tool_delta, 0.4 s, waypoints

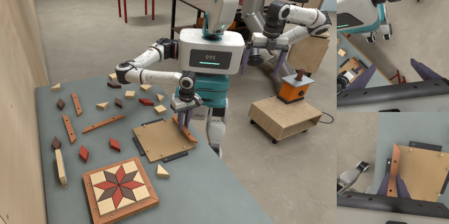R 104 754 850, 0 100 0, -90 0 -44, 23. L 415 485 916, 0 100 0, 100 0 -9, 128. Base. Camera 1657, 3 62 79, 100 -4 0

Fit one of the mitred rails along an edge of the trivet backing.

R499502510501500500490 L500501500 B500500500
